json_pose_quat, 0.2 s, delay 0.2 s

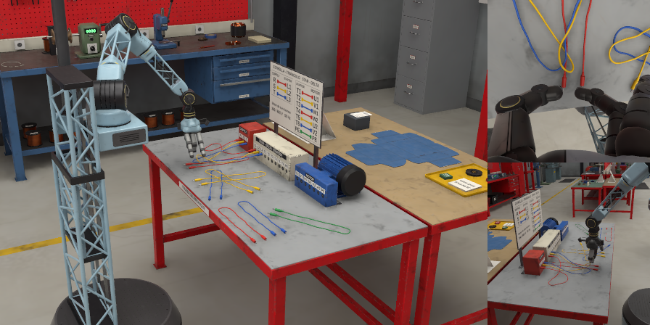R 557 313 79, 0 -9 -100, -18 -98 9, 20, tips 0 -23 158, 30 123 158, 0 20 160, -30 124 157. Camera -655 -2411 1222, 45 81 -38, 87 -49 0
{"arm": {"position": [0.557, 0.313, 0.079], "rotation": [0.044, 0.995, -0.089, 0.002], "gripper": 0.020, "thumb": [0.000, -0.023, 0.158], "index": [0.030, 0.123, 0.158], "middle": [0.000, 0.020, 0.160], "ring": [-0.030, 0.124, 0.157]}}

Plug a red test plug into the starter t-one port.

{"arm": {"position": [0.553, 0.315, 0.076], "rotation": [0.043, 0.992, -0.121, 0.000], "gripper": 0.019, "index": [0.030, 0.124, 0.157]}}
